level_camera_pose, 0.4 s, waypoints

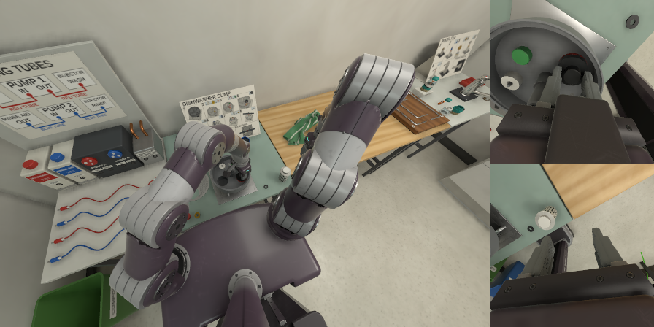R 288 602 398, 0 100 -1, 100 0 3, 63. L -22 731 367, 0 100 0, 63 1 -78, 35. Base. Camera 1689, 0 86 50, 100 0 0
R572650349500600499600500503063 L495683342500600500563501422035 B500500500

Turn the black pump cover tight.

L495683342500600500563500422000
